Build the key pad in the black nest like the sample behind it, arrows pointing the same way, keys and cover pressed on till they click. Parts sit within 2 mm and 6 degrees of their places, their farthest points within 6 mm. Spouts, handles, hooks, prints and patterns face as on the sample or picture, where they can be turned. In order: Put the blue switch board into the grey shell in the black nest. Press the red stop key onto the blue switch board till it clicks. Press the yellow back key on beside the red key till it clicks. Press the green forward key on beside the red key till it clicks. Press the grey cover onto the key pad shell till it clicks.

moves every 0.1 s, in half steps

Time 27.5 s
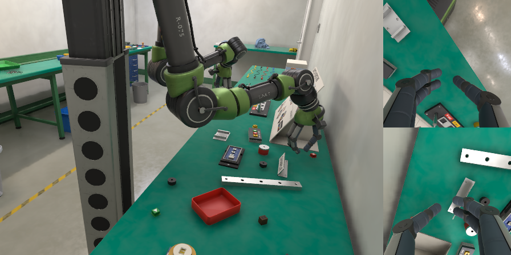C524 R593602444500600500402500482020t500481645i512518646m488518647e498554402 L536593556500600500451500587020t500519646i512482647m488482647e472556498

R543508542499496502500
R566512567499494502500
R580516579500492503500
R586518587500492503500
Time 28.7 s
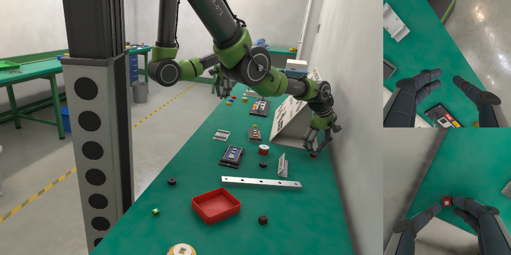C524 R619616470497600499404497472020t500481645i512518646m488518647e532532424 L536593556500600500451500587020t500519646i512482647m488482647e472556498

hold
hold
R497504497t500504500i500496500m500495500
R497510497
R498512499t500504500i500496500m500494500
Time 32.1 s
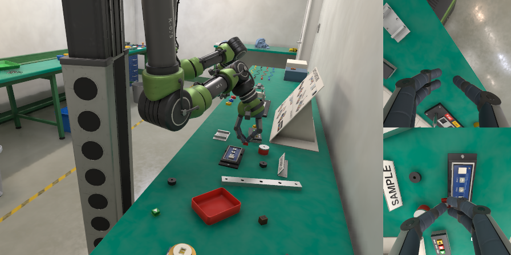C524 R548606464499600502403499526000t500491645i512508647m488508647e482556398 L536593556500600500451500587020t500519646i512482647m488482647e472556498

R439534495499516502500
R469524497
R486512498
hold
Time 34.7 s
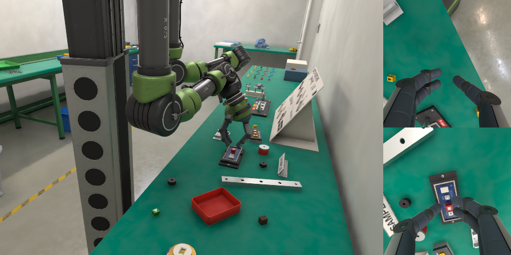C524 R538606456499600502412498547019t500481646i512518647m488517647e477556390 L541602561500600500443500582020t500519646i512482647m488482647e478556501

R465480393499548502500
R466482392499550502500
R467482395497548500500
R467482395497548500500
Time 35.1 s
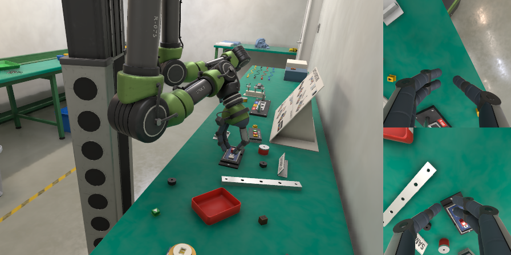C524 R534603440499600502426498567020t500481646i512518647m488518647e469555380 L541602560500600500443500582020t500519646i512482647m488482647e478556501

R468482393497548500500 L498500499
R466482392497548500500
R466482392498550499500
R465482393498550499500
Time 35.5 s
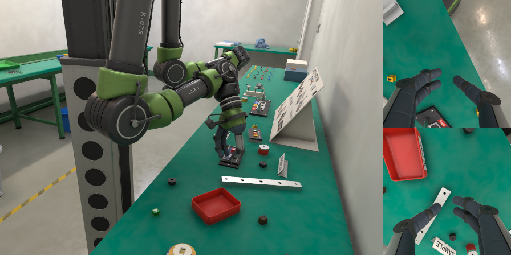C524 R528600420500600502450499587020t500481646i512518647m488518647e460552373 L541602560500600500443500582020t500519646i512482647m488482647e478556501

R465482393498550499500
R465482393498548499500
R465482393499548502500
R467482395499548502500
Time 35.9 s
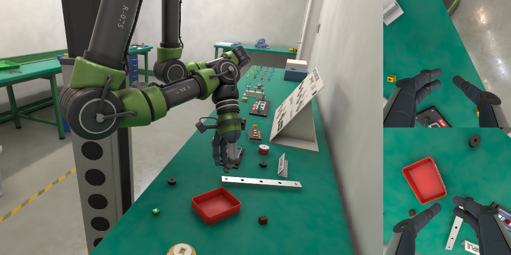C524 R524598405501600501473499596020t500481646i512518647m488518647e447548371 L541602560500600500443500582020t500519646i512482647m488482647e478556501

R467482395499548502500
R467482395497548500500
R467482398497546500500
R469484407497544500500
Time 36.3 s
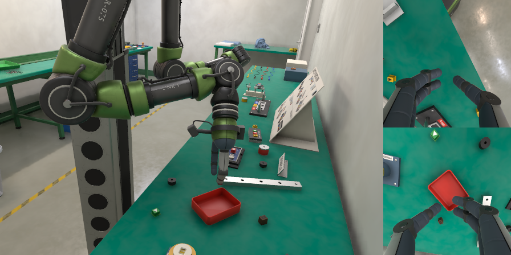C524 R518595388500600501500499600020t500481646i512518647m488518647e435545381 L541602560500600500443500582020t500519646i512482647m488482647e478556501

R477488435497530500500
hold
R496498486
hold
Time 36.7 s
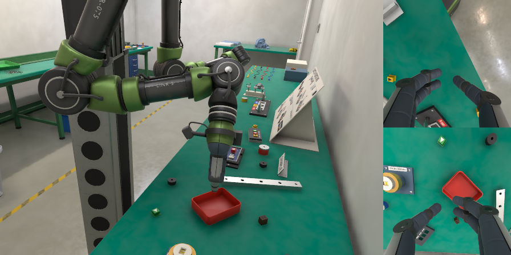C524 R515593377500600500516500599020t500481646i512518647m488518647e432544390 L541602560500600500443500582020t500519646i512482647m488482647e478556501

hold
hold
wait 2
R502500501 L502500501
hold
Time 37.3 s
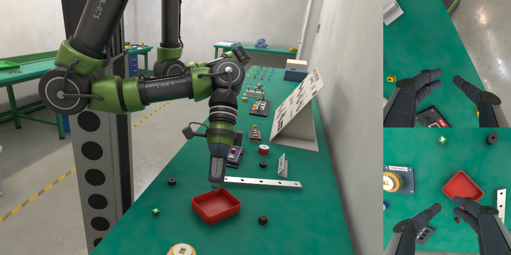C524 R515593377500600500516500599020t500481646i512518647m488518647e432544390 L541602560500600500443500582020t500519646i512482647m488482647e478556501

hold
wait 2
L498500499
R500502500e500494500 Le498492499
Re500484500 Le498484499
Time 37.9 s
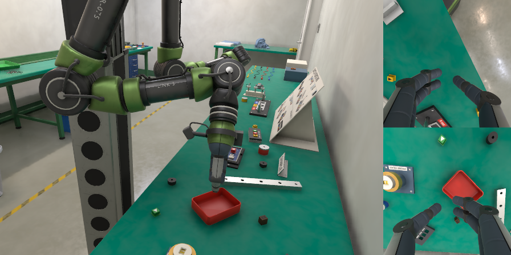C524 R516593377500600500516500599020t500481646i512518647m488518647e433544389 L541602560500600500443500582020t500519646i512482647m488482647e478556501

Re500472500 Le497472497
Re499462502 Le497462497
Re499454502 Le497456497
Re499450502 Le498450499
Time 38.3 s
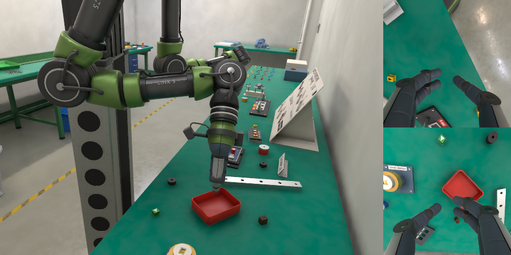C524 R516593377500600500516500599020t500481646i512518647m488518647e432539389 L541602560500600500443500582020t500519646i512482647m488482647e478551501

Re500450500 Le498450499
R498500499e502452501 Le500450500
Re502456501 Le500454500
R498498499e503462500 Le500460500
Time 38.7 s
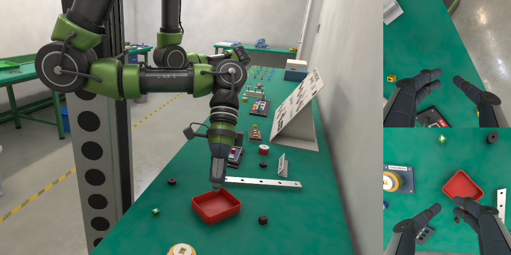C524 R516593377500600500516500599020t500481646i512518647m488518647e433531390 L541602560500600500443500582020t500519646i512482647m488482647e478543501

Re503470500 Le500468500
hold
hold
hold
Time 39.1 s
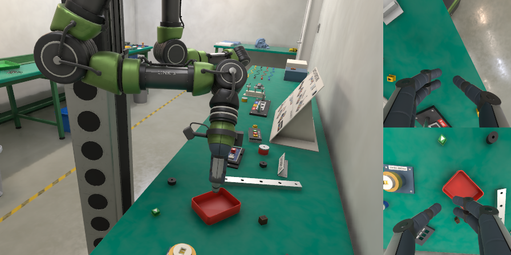C524 R516593377500600500516500599020t500481646i512518647m488518647e433527390 L541603560500600500443500582020t500519646i512482647m488482647e478539501

hold
B500500497
B498500486
B496500469
B495501452
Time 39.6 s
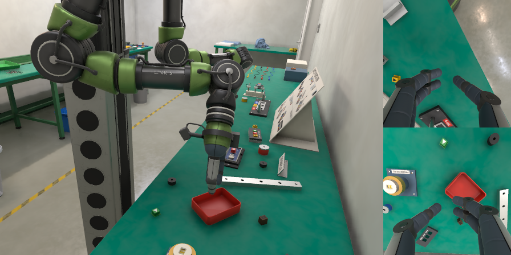C524 R512593375500600500521500598020t500481646i512518647m488518647e430527391 L545603557500600500446500584020t500519646i512482647m488482647e479539500

B494501441
B493501436
B492501436
B493501443
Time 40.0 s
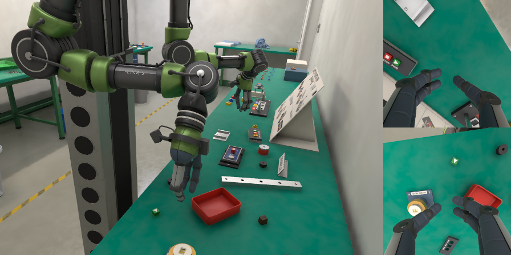C524 R495593367500600500538500592020t500481646i512518647m488518647e417527398 L561602540500600500463500593020t500519646i512482647m488482647e486539496

L499498502 B495500455
B497500472
hold
hold
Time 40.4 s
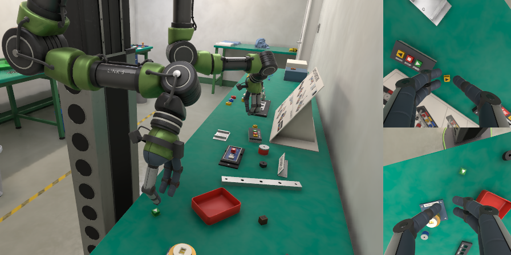C524 R485593364500600500546500589020t500481646i512518647m488518647e411527402 L567602530500600500472500596020t500519646i512482647m488482647e489539494

hold
hold
hold
hold
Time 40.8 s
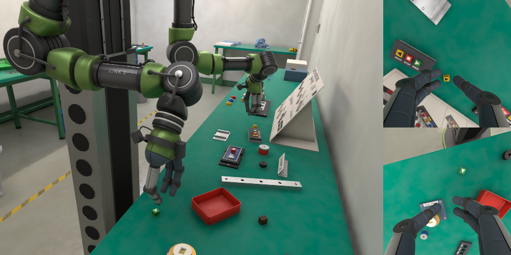C524 R486593364500600500546500589020t500481646i512518647m488518647e411527402 L567602531500600500471500596020t500519646i512482647m488482647e489539494

L512514505498494499500
L526530509498488499500
L541550514498482499500
L547560516498478499500
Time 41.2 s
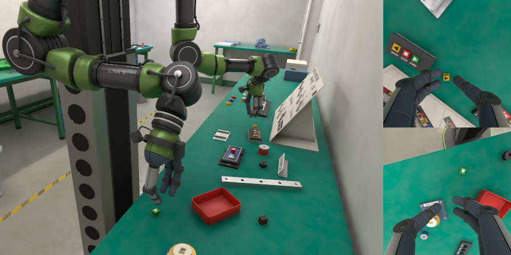C524 R486593364500600500546500589020t500481646i512518647m488518647e411527402 L570606532500600499466501594020t500519646i512482647m488482647e493539495

L541560514496480499500
L531552510496482499500
L518532507
hold
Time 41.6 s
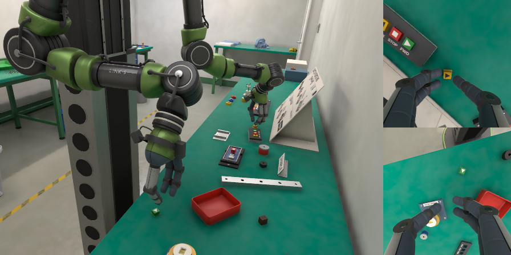C524 R486593364500600500546500589020t500481646i512518647m488518647e411527402 L576615534501600497457503590020t500519646i512482647m488482647e503538498

L502504501501498498500
hold
hold
hold
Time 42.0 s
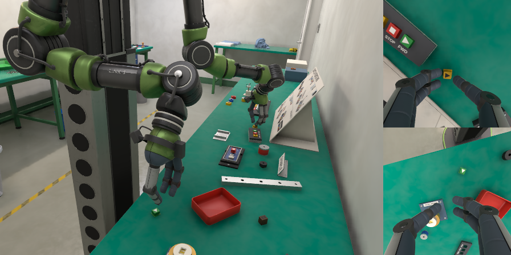C524 R486593364500600500546500589020t500481646i512518647m488518647e411527402 L577616534501600498456503590020t500519646i512482647m488482647e503538498

L498504499t500494500i500505500m500505500
L497510500
L497512500t500494500i500506500m500506500
L499510502t500494500i500506500m500506500
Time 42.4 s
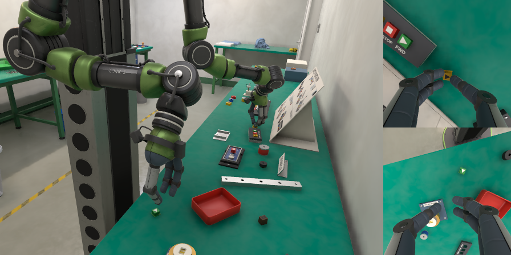C524 R486593364500600500546500589020t500481646i512518647m488518647e411527402 L577617534501600498456502590010t500514646i512486647m488486647e503538498

Lt500494500i500506500m500506500
Lt500494500i500506500m500506500
L498500499t500495500i500506500m500506500
Lt500497498i500503498m500503498
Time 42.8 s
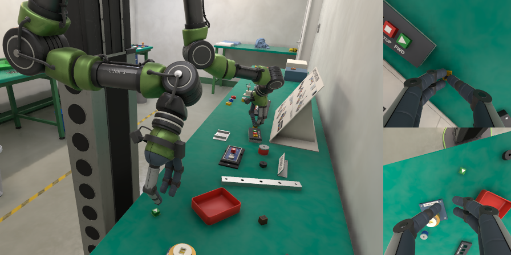C524 R486593364500600500546500589020t500481646i512518647m488518647e411527402 L577618534501600498456502590000t500508646i512491648m488491648e504538498

Lt500494497i500505497m500505497
Lt500494497i500505497m500505497
hold
hold
L497488500
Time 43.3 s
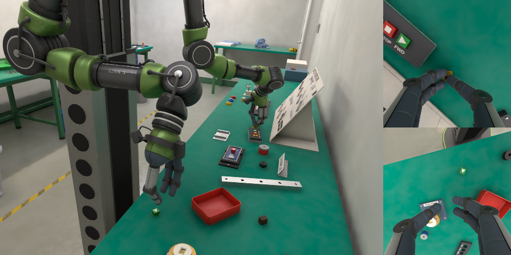C524 R486593364500600500546500589020t500481646i512518647m488518647e411527402 L577618534501600498456502590000t500508645i512491647m488491647e504538498

L498474499500502500500
L494448492500510500500
L486432477500520500500
L469434447500530500500
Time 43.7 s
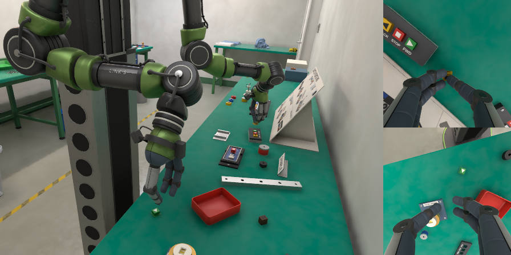C524 R486593365500600500546500589020t500481646i512518647m488518647e411527402 L576612533501600498460502592000t500508645i512491647m488491647e500538497

L454448416500534500500
L442470392500538500500
L436486381500538500500
L433496379500540500500
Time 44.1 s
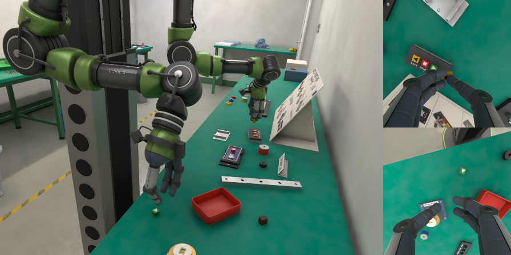C524 R486593364500600500546500589020t500481646i512518647m488518647e411527402 L569605520501600498477502597000t500508645i512491647m488491647e486539494

L433498379497538500500
L433500379497538500500
L433500379497538500500
L433500379497540500500
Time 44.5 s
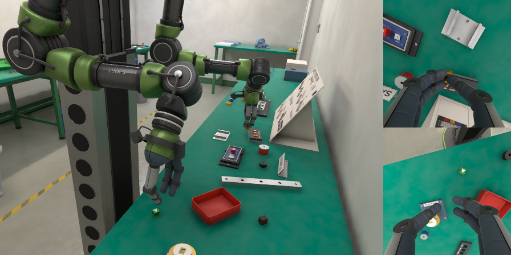C524 R486593364500600500546500589020t500481646i512518647m488518647e411527402 L557605497500600498501502600000t500508645i512491647m488491647e474537498

L433502379497540500500
L436504381499538502500
L441510388499536502500
L451522410499532502500
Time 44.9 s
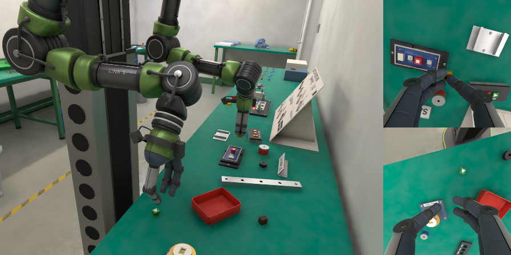C524 R486593364500600500546500589020t500481646i512518647m488518647e411527402 L547605478500600498523501597000t500508645i512491647m488491647e472536507

L464532435497526500500
L479528463497516500500
hold
L497508495
